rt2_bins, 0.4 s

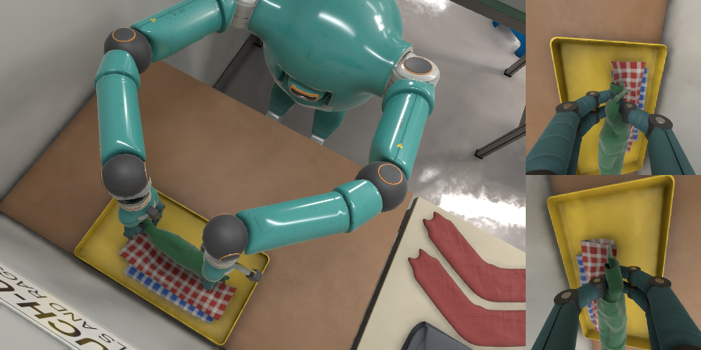R 679 -137 911, 20 0 -98, -98 2 -20, 0, tips 0 -7 143, 12 7 145, -12 8 145. L 687 57 913, 21 0 -98, 98 -2 21, 0, tips 0 6 143, 12 -8 145, -12 -8 145. Base. Camera 690 113 1669, -31 -10 -95, -49 87 7

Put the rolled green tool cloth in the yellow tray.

0 114 128 119 128 145 129 254 128 128 128 128 128 128 128 128 128 114 128 119 128 144 128 255 128 128 128 128 128 128 128 128 128 128 128 128
